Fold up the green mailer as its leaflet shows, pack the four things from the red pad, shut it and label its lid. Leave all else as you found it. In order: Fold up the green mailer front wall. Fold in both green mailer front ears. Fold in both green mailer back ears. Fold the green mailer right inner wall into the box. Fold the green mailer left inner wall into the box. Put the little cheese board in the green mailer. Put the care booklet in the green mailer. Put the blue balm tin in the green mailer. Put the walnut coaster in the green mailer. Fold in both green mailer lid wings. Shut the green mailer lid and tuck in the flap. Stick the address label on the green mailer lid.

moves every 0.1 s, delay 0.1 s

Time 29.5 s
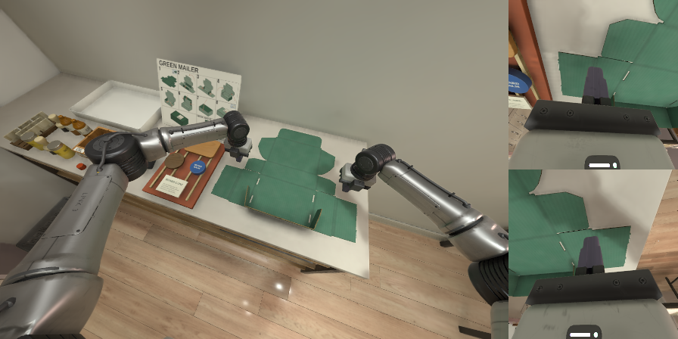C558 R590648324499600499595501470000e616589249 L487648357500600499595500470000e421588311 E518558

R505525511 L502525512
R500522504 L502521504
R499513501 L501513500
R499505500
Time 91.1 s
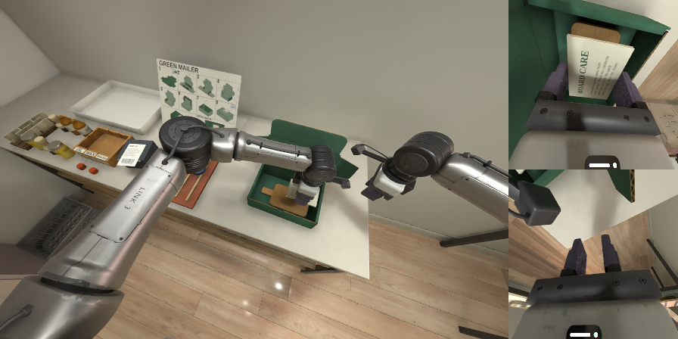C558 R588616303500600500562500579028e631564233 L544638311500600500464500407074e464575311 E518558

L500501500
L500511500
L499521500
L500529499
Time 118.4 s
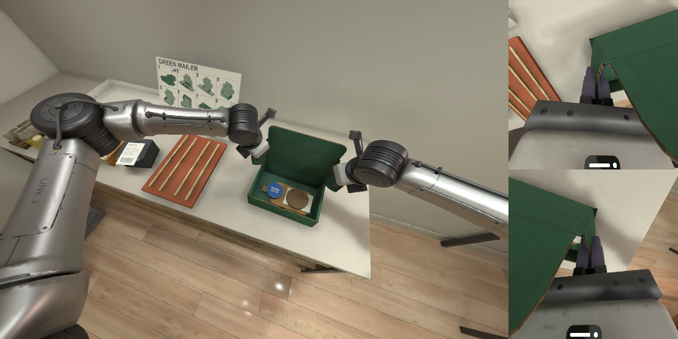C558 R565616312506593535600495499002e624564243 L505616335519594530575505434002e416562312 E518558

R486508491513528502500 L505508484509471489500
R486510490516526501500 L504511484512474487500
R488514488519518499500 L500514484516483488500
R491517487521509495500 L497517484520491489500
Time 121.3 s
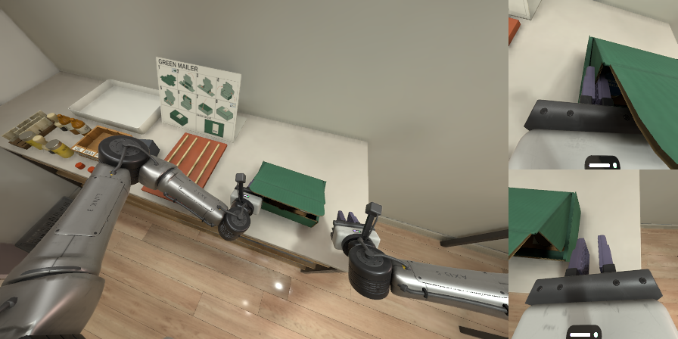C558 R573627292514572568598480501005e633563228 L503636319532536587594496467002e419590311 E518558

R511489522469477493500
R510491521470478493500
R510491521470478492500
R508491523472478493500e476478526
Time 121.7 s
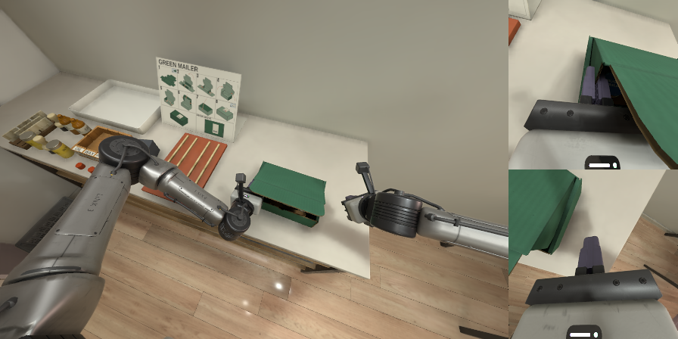C558 R577624300507592538590478537000e626542233 L503636319532536588594496467002e419590311 E518558

R497497531475475496500e480508533
R484506538479472499500e478528542
R475511543483472501500e470530547
R472512544486474502500e463526546
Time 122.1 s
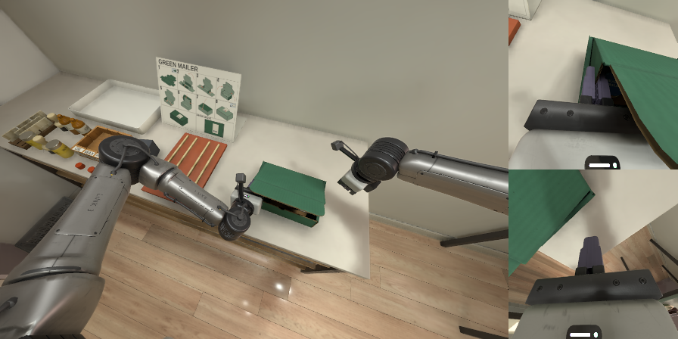C558 R571625319500600506564495577000e615549250 L503636319532536588594496467002e419590311 E518558

R471513543488475503500e458525543
R472514541490477503500
R471518535492482502500
R469522526495489501500
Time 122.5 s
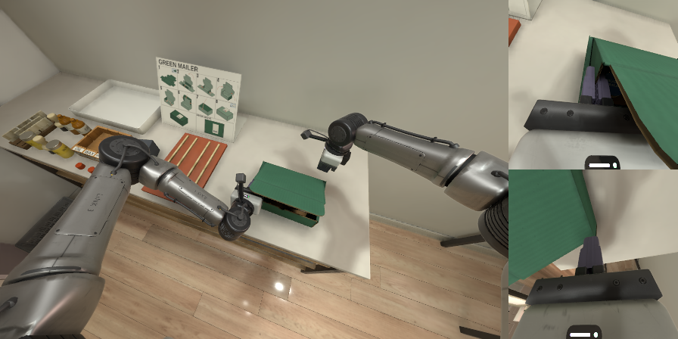C558 R559630334496600492540509591000e596561267 L503636319532536588594496467002e419590310 E518558

R468526518498495500500
R468527514e466521516
R472525511e469517513
R477520508501500500500
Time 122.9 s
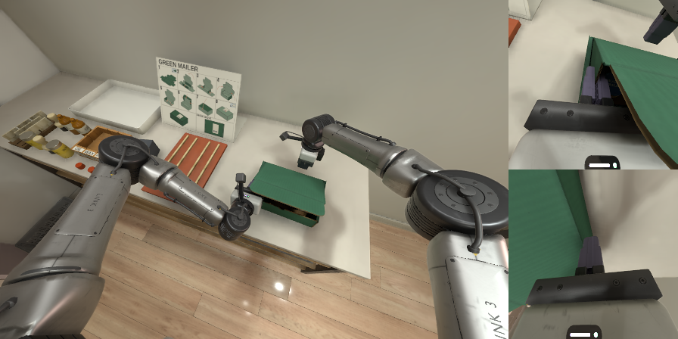C558 R546641340497599490536511593000e580570274 L503636319532536588594496467002e419590311 E518558

R487512505
R495505502
hold
hold
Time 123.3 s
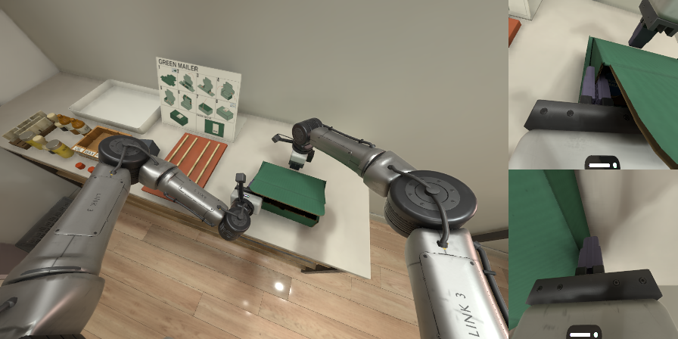C558 R542644341496599490536510593000e576573276 L503636319532536588594496467002e419590311 E518558

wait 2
R499505497
R498510494
R498514493
R498515494 L500500500500500500524
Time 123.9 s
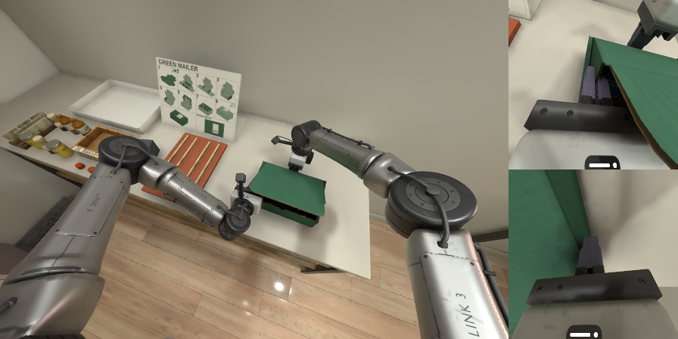C558 R541647340496599490536510593000e578574275 L503636319532536588594496467002e419590311 E518558

R498514496
R499512496 L500500499
R499508496 L497497492
L493494485
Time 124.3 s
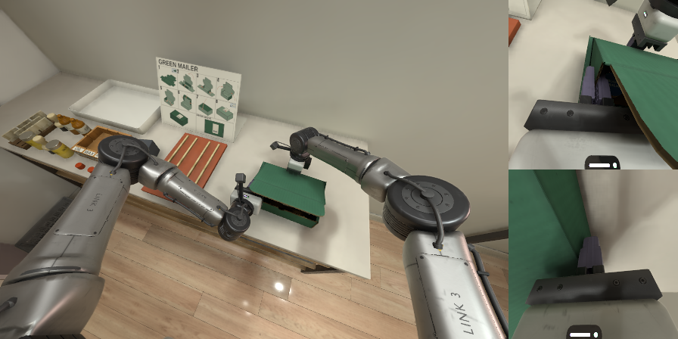C558 R541652338496599490536510593000e578577275 L503635319532536587594496467012e419590310 E518558

L486490482497500502500
L478489486492501504500e479485498
L470489501485501508500e464471495
L466489514479502512500e454459491
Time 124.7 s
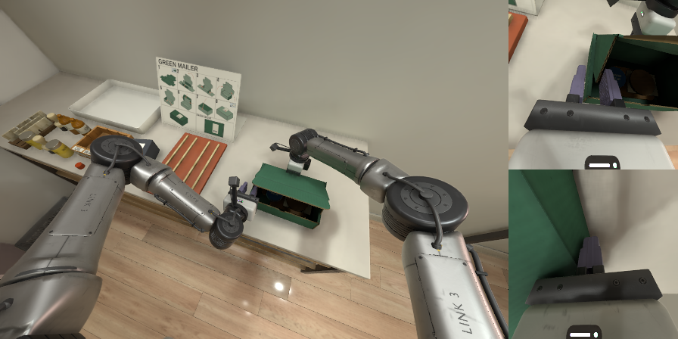C558 R541653338496599490536511593000e578577275 L496631312532545584594497466026e409584309 E518558

L472480515476502512500e460451490
L480468509474501511524
L489459502474500511500
L496455496475500510500
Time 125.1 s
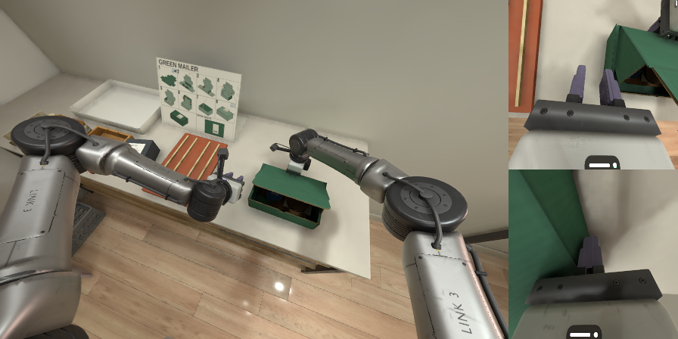C558 R541653338496599490536511593000e578577275 L485618317521579557593501464026e396563305 E518558

L506453488479500508500
L515455481485500506500e519465503
L525462477e530468506
L532472475e539474508
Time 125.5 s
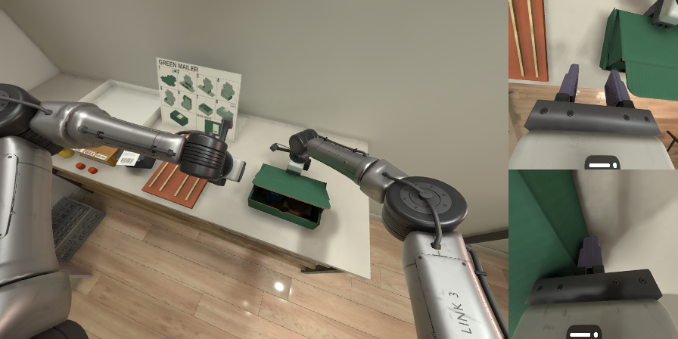C558 R541653338496599490536511593000e578577275 L491599310515591538593500464050e404548305 E518558

L538486474504500499500e547483510
L542498475508500496500e555489509
L544505475510500495500
L544506476511500495500
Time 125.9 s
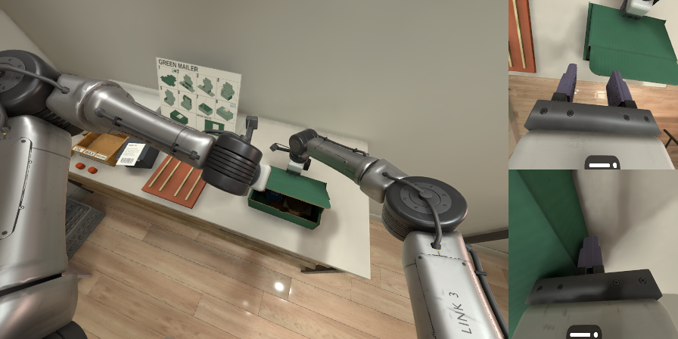C558 R541653338496599490536511593000e578577275 L506596301517588545593500464050e426542310 E518558

L540506478510500496500
L534505482509500497500
L522503488506500498500
L509502495
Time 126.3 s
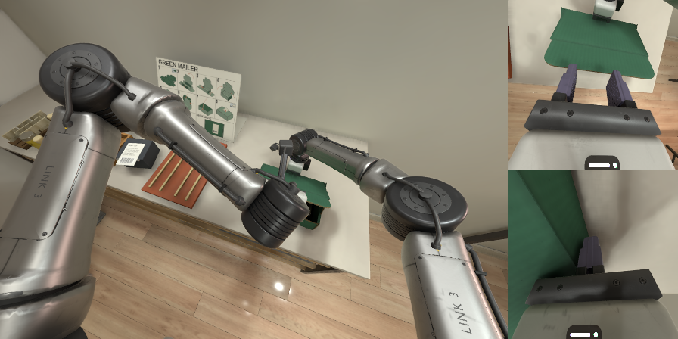C558 R541653338497599490536511593000e577577275 L523598292521579558593501465050e447542310 E518558

hold
L499500500
hold
hold
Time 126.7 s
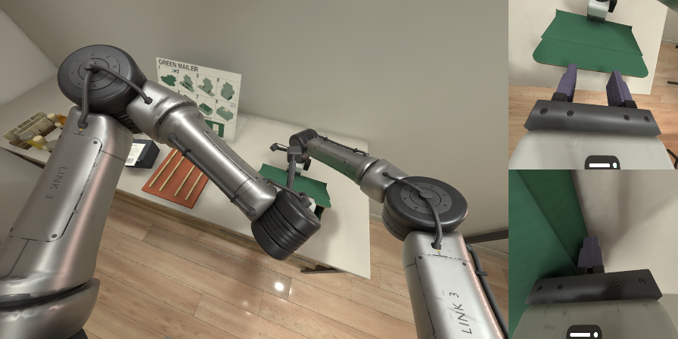C558 R541653338496599490536511593000e578577275 L523598292522579558593501464050e448542310 E518558

hold
L499500500
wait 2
R500500499 L503503505
R500500497 L506506508
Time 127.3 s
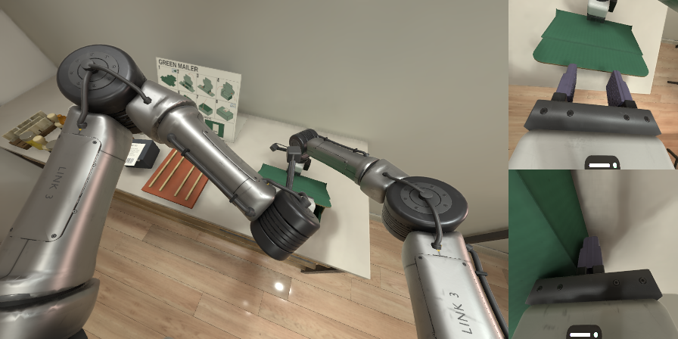C558 R541653338496599490536511593000e578577275 L523598292522579558593501464050e448542310 E518558

R500501496500499500500 L505510508500499499500e502504501
R500501496 L503512505
L501513500502500499500
L500514497503500499500
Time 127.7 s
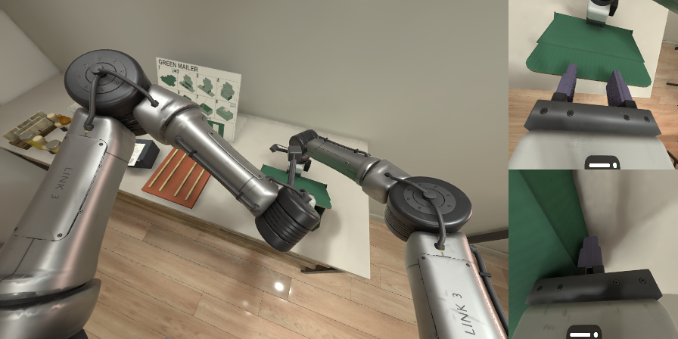C558 R541653337496599490535511593000e579577275 L525602295522578558594500465050e449545311 E518558

L498517495503500499500
L497518494504500499500
L497520493505500498500
L497522494505500498500
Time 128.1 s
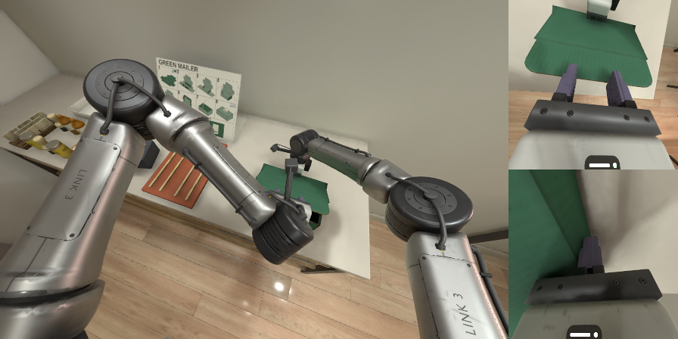C558 R541653337496599490535511593000e579577275 L524608291523574563594500465050e453549311 E518558

L498524496506500498500
L499524499506500498500e513515500
L500525501506500498500e512516500
L501525504506500498500e512517499
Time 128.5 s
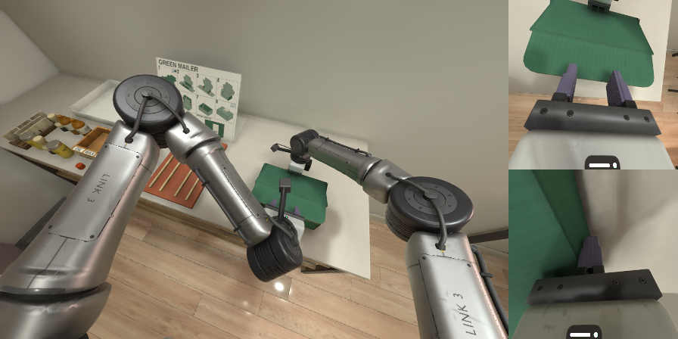C558 R542653337496599491535510593000e579577275 L523618288526568569594500465050e459555311 E518558

L501525505505500499500
L501524505503500499500
L502523506
L503522508
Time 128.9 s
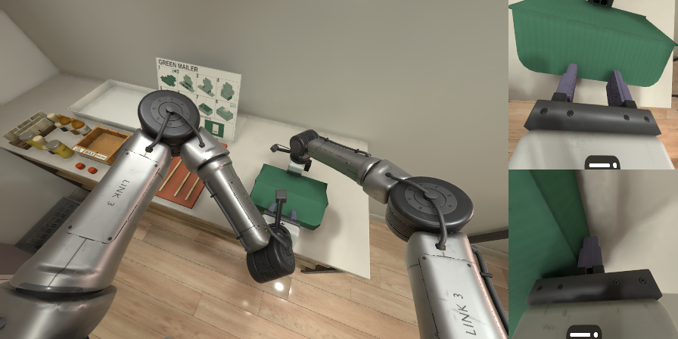C558 R541653337496599490535510593000e579577275 L523627290527564572594500465050e461563311 E518558

R499504499 L504521510e502510500
R499506499 L504520512
R499507499 L504515512
R499508499 L504512511
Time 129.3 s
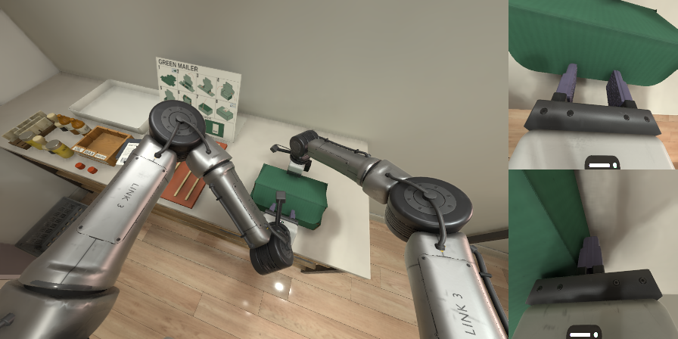C558 R541653337496599490535510593000e579577275 L525635294527564572594500465050e461567312 E518558

R498508499 L502507508
R498509498 L501504503
R499511498e497504501 L500503500499500501500
R499513498e496504501 L499505499497500501500
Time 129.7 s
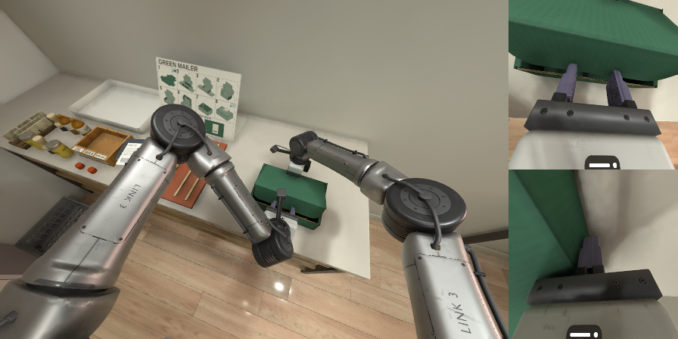C558 R541655337496599490535511593000e578578275 L526638296527564572594500465050e461568312 E518558

R499514498 L499505498497500501500
R499514497 L499505498497500502500
hold
hold
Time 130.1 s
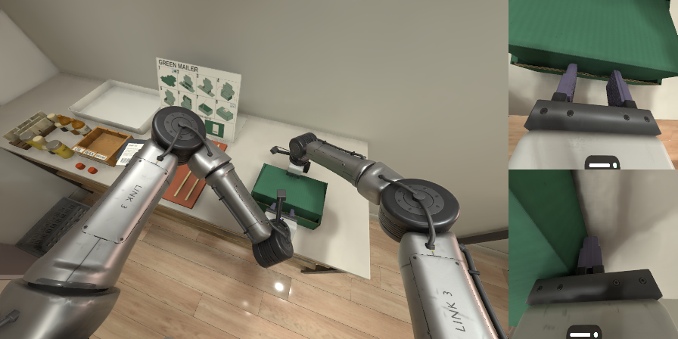C558 R541657338496599489535512593000e577580275 L525640295525568569594500465050e461569312 E518558

hold
L500500501
hold
hold
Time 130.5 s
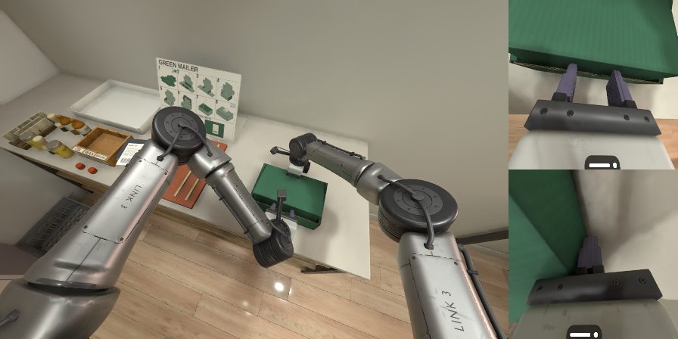C558 R541657337496599489535512593000e577580275 L525640295525568569594500465050e461569312 E518558

L500495499499500500500
L500488498498500500500
L501483501496500501500e492484502
L502483506493500503500e489480502
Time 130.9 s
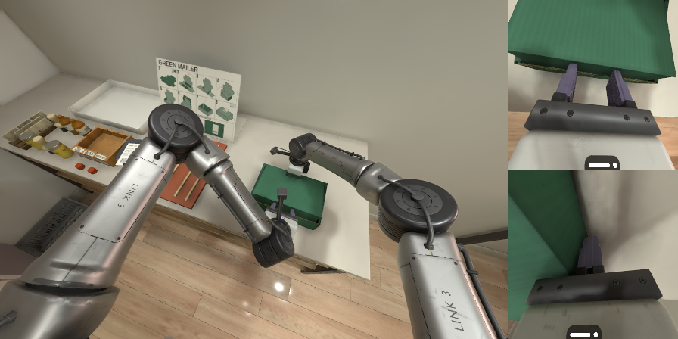C558 R541657337496599489535512593000e577580275 L525636295525570566594500465050e459566312 E518558

L504488513490500504500e486483502
R499506498 L506495516487500505500
R499499499 L506503516487500505500
R500492499 L506510514488500504500
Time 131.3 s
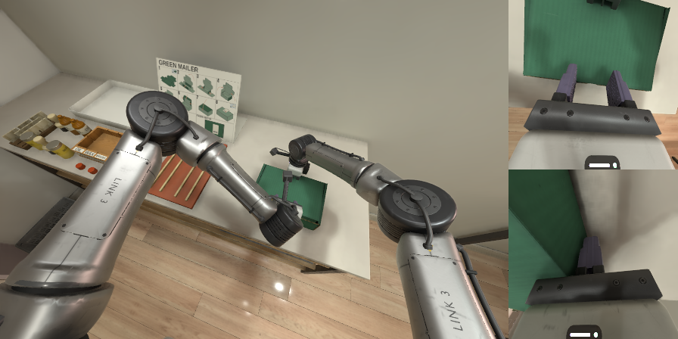C558 R541658337496599489535511593000e577580275 L528634302520582553594500465050e453562313 E518558

R500486501 L503514509492500503500
R501484503 L502514504
R501484503 L501513501
R501484502 L500509499500500500500
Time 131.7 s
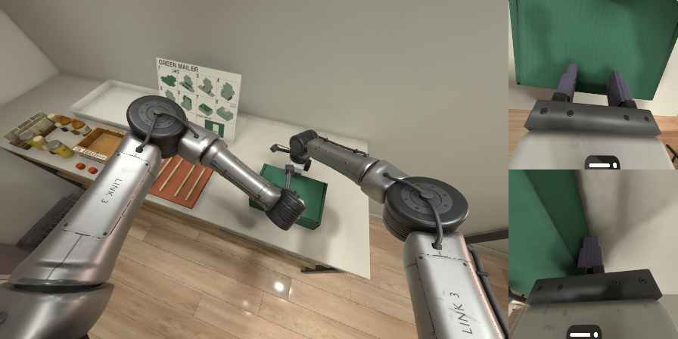C558 R541652338496599490535511593000e578576275 L529640304517586547594500465050e453565313 E518558

R501484502 L500504499
R501486502 L500502500
R500492501
hold
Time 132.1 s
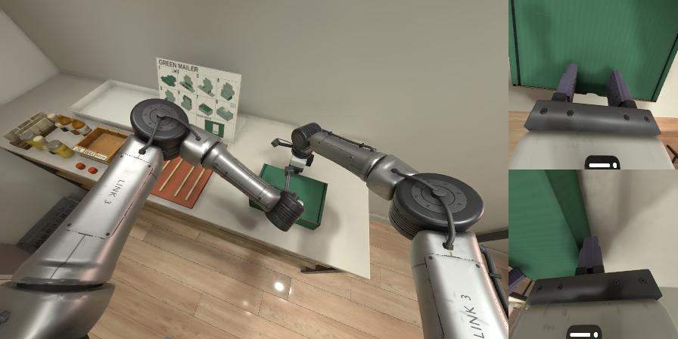C558 R542646339496599490535511593000e579573275 L529641304517586547594500465050e453566313 E518558

R500500500
hold
R500499500 L500499500
R500491500 L500489500e498491500
R500482500e503485499 L498478501501501501500e495481500
R500475497501500500500 L485473506505507505500e488472499
